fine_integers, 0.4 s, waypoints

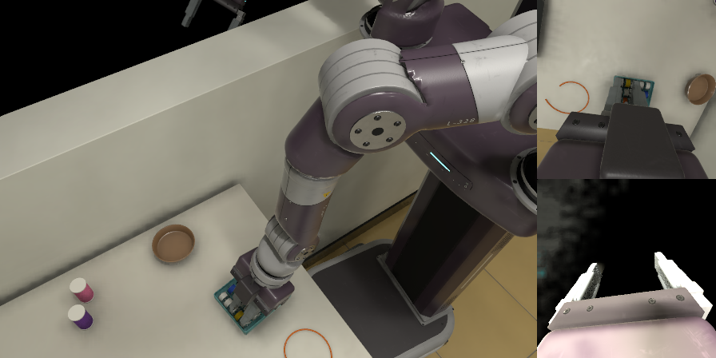R 306 -543 213, 64 23 -73, 62 -71 32, 94. L 476 64 81, 38 0 -92, 25 -96 11, 20. Camera 563 338 856, -26 -54 -80, -90 43 1
30577,-54291,21255,26293,11659,11259,9400,47602,6440,8137,29951,4216,5988,1986

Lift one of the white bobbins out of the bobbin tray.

30543,-54292,21259,26291,11659,11288,9400,48068,7004,3665,29878,4496,5962,1986
